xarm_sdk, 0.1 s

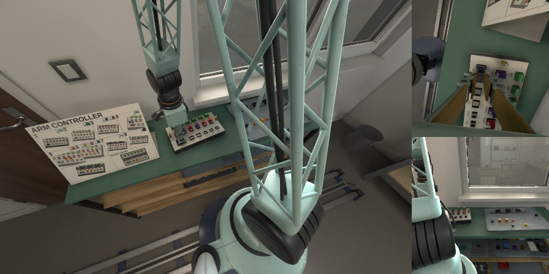R 484 186 903, 0 0 -100, 99 15 0, 17. Base. Camera 49 187 1495, 55 -18 -82, -31 -95 0
arm.set_servo_cartesian([484.5, 185.9, 903.1, 179.9, 0.1, 98.3])
arm.set_gripper_position(80)
base.move(0.0, 0.0, 0.0)

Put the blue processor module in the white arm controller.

arm.set_servo_cartesian([484.6, 184.8, 902.1, 180.2, 0.2, 98.4])
arm.set_gripper_position(41)
base.move(0.0, -0.1, 0.0)
